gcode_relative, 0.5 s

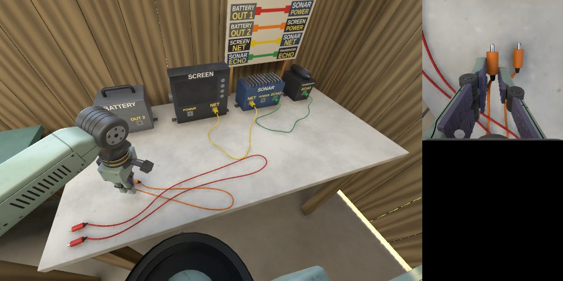R 545 143 856, 6 14 -99, 92 -39 0, 14. Base. Head -17 47. Camera 232 -24 1321, 66 -20 -73, -30 -95 0

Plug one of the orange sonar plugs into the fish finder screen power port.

G91 G1 X37.0 Y-47.2 Z28.4 A0.4 B-0.5 C-11.8 S0.0
